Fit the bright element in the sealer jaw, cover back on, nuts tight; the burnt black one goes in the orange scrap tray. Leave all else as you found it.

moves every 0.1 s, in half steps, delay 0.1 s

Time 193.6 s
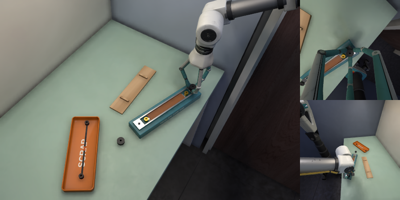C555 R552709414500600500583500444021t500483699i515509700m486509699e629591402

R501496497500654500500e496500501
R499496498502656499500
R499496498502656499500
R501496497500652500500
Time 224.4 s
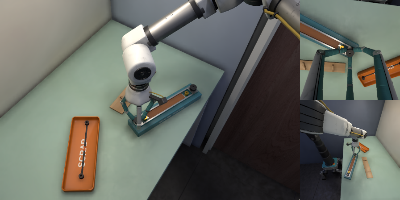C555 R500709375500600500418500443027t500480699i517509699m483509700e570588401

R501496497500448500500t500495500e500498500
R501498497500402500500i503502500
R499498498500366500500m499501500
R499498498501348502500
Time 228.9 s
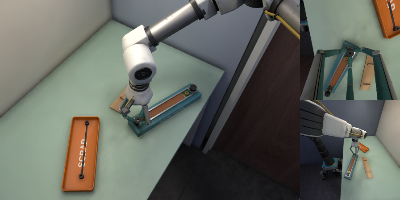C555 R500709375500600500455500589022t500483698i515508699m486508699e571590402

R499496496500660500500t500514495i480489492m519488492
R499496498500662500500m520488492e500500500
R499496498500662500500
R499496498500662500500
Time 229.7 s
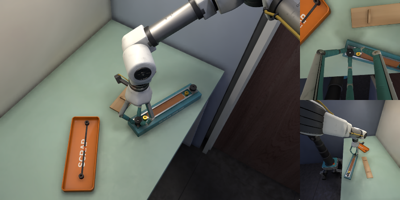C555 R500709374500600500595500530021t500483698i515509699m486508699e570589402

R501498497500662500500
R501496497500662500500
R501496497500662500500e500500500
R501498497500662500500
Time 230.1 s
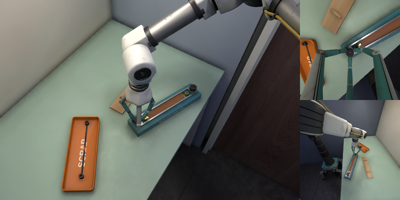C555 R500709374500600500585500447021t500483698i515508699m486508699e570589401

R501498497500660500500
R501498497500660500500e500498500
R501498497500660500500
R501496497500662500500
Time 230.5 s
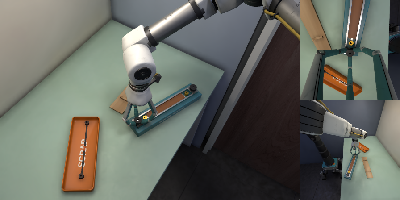C555 R499709375500600500515500401021t500483698i515508699m486508699e570589401

R503496497500660500500
R503498497500648500500e500500500
R503498497499628498500
R501496496499588498500t500512497i483491493m518491493
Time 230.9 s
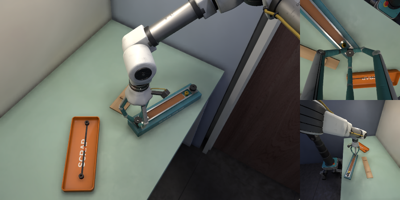C555 R500709375499600500437500423021t500483698i515509699m486508699e570588401

Rt500509498i486492495m514492495
hold
R501498497i486493495
hold
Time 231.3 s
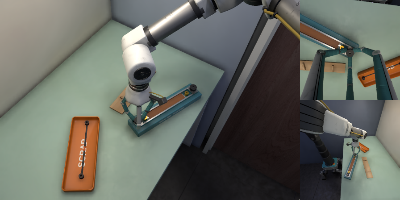C555 R500709375500600500417500444022t500482699i515508699m485508699e570588401

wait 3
R501496497t500505499i493496498m507496498
Rt500499500i500500501m500500501
R501494497500498500500i501500500m499500500
Rt500498500i501501500m499501500
R501494497502496499500t500498500i502501499m499501499
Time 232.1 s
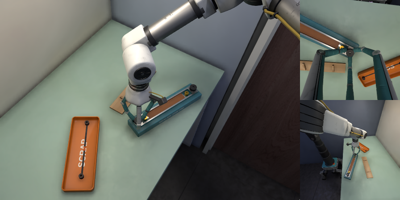C555 R500709375500600500417500444025t500481699i516509700m484509700e570588401

R501496497502486499500t500497500m498501500
R501496496500446500500t500496500i504502500m495503500
R501498496500402500500i504502500
R501498497500366500500t500498500e503504501
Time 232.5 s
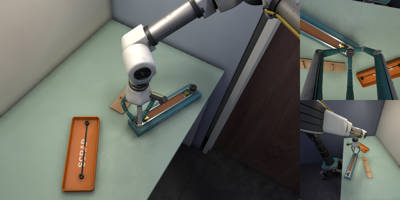C555 R500709375500600500422500437031t500477699i519511699m481511700e570588401

R501498497501348502500i502501500
R499498498501342502500
R499496498500338500500e507502502
R501496497500338500500
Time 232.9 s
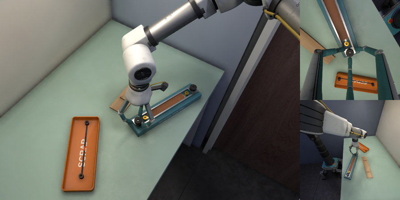C555 R500709375500600500486500401037t500475699i522512699m478513700e570588401

R501498497500338500500
R501500496500338500500e500504500
R499498498500338500500
R499496498501338502500
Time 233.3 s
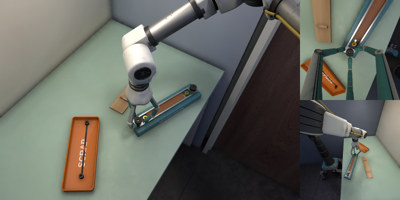C555 R500709374500600500567500426037t500475699i522512699m478513700e570589401

R501496497501338502500
R501496497500338500500e503502501
R501498497500336500500
R499498496500336500500
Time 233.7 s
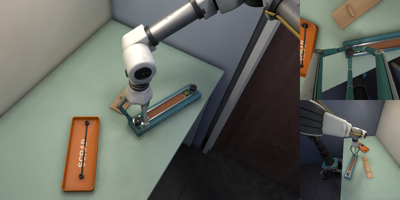C555 R500709375500600500600500503037t500475699i522512699m478513700e571589402

R501498496500338500500e500502500
R501498497500338500500
R501496497500338500500
R501498497500338500500
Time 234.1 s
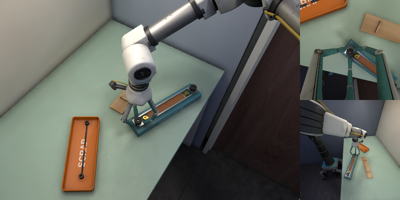C555 R500709375500600500561500579037t500475699i522512699m478513700e570589402

R501498497500338500500e507502502
R501498497500338500500
R501496497500336500500
R501498497500336500500e500502500
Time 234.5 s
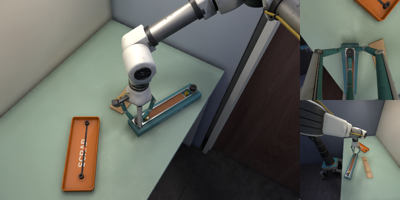C555 R500709375500600500479500598037t500475699i522512699m478513700e571589402

R501498497500340500500
R501498497500352500500
R499496498500372500500
R501496497500412500500
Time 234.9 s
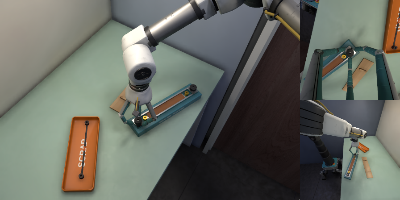C555 R500709375500600500412500548037t500475699i522512699m478513700e571589402

R501498497500450500500
hold
hold
hold
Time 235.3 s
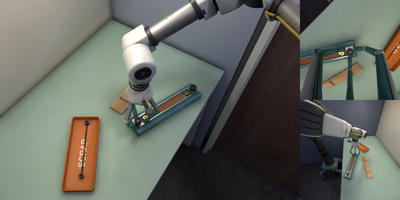C555 R500709375500600500401500512037t500475699i522512699m478513700e571590402

hold
Rt500502500i498499500m503498499
R499498496500502500500t500504500i496498500m505497499
R499498496500504500500m505497500
Rt500504500i496498500m504498500
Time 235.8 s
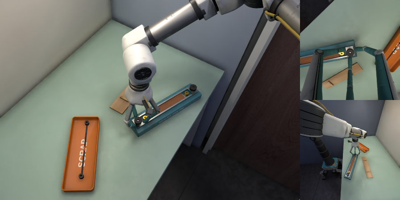C555 R500709375500600500401500511033t500477699i520511699m481511699e571590402

R501498497500506500500t500504500i496498500m504498500
R501498497500508500500t500504500m501500500
R501498497500512500500t500499500i497498500
R501498497500520500500t500502499i497498499m504497498
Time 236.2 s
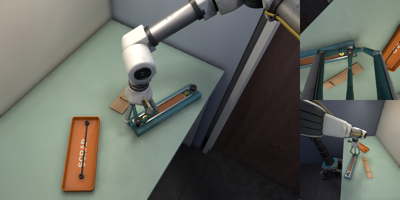C555 R500709375500600500401500514025t500481699i516509699m484510700e571590402

R499498498500556500500t500508498i490494497m512492496e500496500
R501498497500598500500t500511497i487493495m514491495
R501496496500632500500
R501498496502648499500m512492496
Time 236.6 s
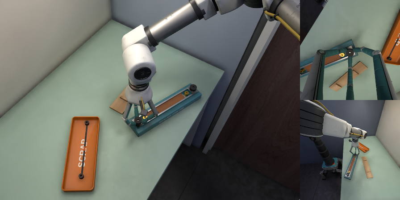C555 R500709375500600500407500538023t500482699i515508699m485509699e571590402

R499496496502656499500e500500500
R499496496500658500500
R499496498500658500500t500511497i486493495m515491495e500498500
R499498498500658500500t500513496i484491494m517490494
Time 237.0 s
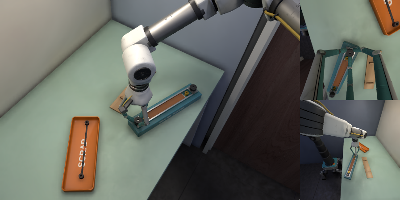C555 R500709375500600500463500593022t500482699i515508699m485509699e571590402

R499498498500658500500t500514495i482490493m519488492
R499498498502660499500
R499496498502660499500e500498500
R501496497502660499500t500513496
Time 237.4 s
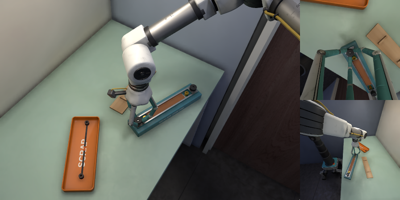C555 R500709374500600500546500589022t500483698i514509699m485509699e571590402

R501496497500658500500
R501498497501658502500e500498500
R501498497501658502500
R501496497502658499500
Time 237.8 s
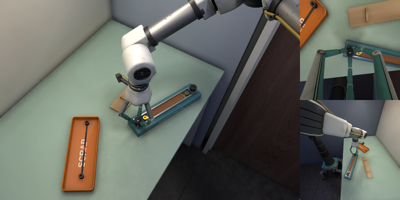C555 R500709374500600500597500524021t500483698i515509699m485509699e570589401

R501496497500660500500
R501498497500660500500e500500500
R501498497500660500500m518490493
R501498497500658500500t500508498i488493496m513493496
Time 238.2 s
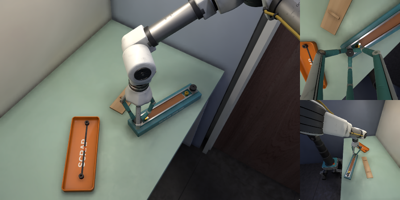C555 R500709375500600500582500442021t500483698i515509699m485509699e570589401

R501498497500658500500
R501498497500656500500i486494495m511491496e500500500
R501498497500646500500i484496495m509489496
R499498496500626500500i484500495m508486495
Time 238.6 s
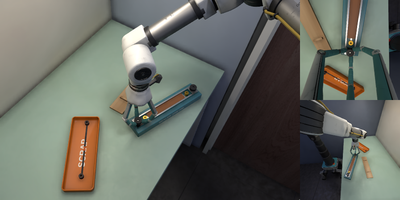C555 R500709375500600500511500401022t500483699i516505699m488512699e570589401

R499498496500588500500t500509497i482502495m508484495
Rt500511496i480502494m509482494
Rt500513496i478503494m510480494
R501496497t500513496i477503494m511478493
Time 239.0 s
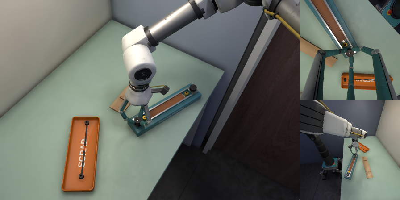C555 R499709375500600500457500410021t500483699i516503698m488513699e570588401

Ri477504494m511477493
Ri477505494m510477493
R501496497500506500500
R501496497500522500500m511476492
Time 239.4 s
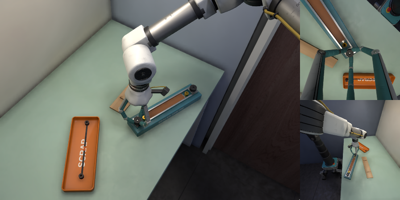C555 R499709375500600500455500411021t500483699i515503698m487512699e570588401

R501498497499542498500
R501498497499554498500
R501496497500558500500e500498500
R501496497500544500500
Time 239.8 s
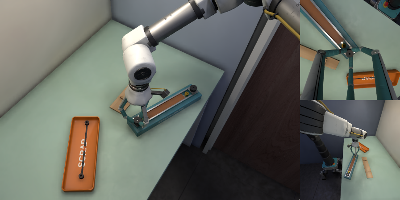C555 R500709375500600500441500419021t500483698i514503698m487512699e570589401

hold
hold
hold
hold
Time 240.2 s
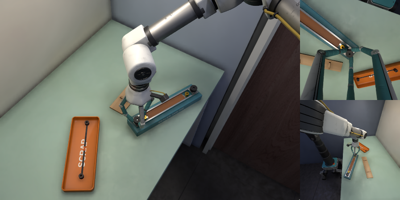C555 R500709375500600500428500431021t500483699i514503698m487513699e570588401

hold
Rt500507498i491501498m507490497
Rt500501500i500500501m501500500
R501496496t500499500i501501500m499500500
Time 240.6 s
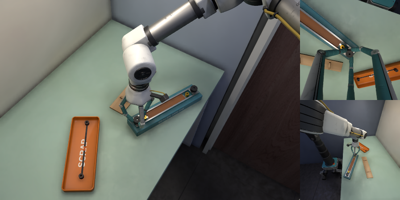C555 R500709375500600500427500431021t500483699i514502698m487514699e570588401

Rt500498500i501502500m498499500
Rt500498500i501502499m497499500
R501492497t500498500i502502500m497500500
R501470497t500491500i508507500m491502500
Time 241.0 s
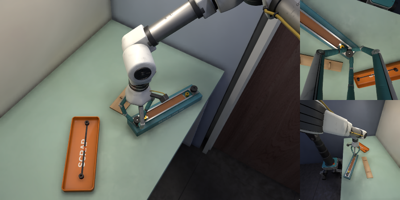C555 R500709374500600500427500432026t500480699i516504698m484515700e570588401

R501442496503496501500t500486500i513511501m487504500
R504412486503476503500t500482501i515513501m484505500
R508390472507448508500t500483501i516512501m484506500
R514382455512414511500t500483500i515511500m485507500e542438507
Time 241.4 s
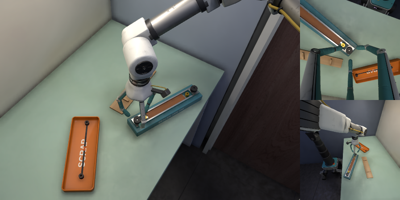C555 R500700374499600501431500428060t500462700i531516699m469519700e572584402

R516384442518388515500i511507500m489506500e546434506
R517394437522378514500i506504500e539440502
R516408440521384512500e536448501
R515426451520406508500
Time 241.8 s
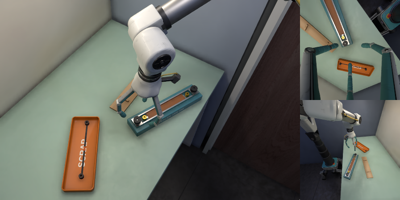C555 R501683366489599506481504402090t500449699i544525700m456526700e578574403

R513446462516428505500
R509466476511456503500
hold
hold
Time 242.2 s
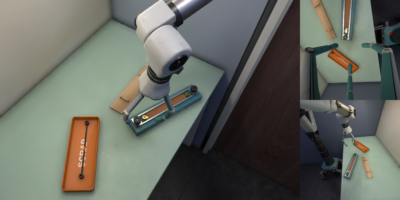C555 R503675361483598509519512402090t500449699i544525700m456526700e581569402

hold
hold
hold
hold
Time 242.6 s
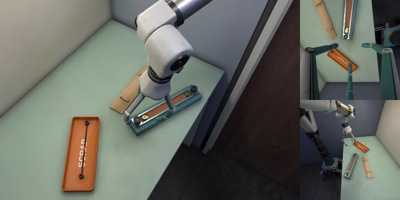C555 R503674361483598509521513403090t500449699i544525700m456526700e581568402

hold
hold
hold
hold
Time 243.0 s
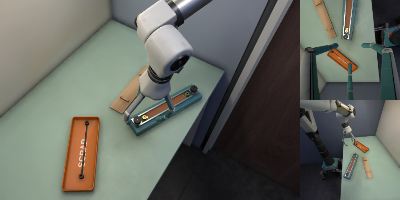C555 R503674361483598509520513403090t500449699i544525700m456526700e581568402

done
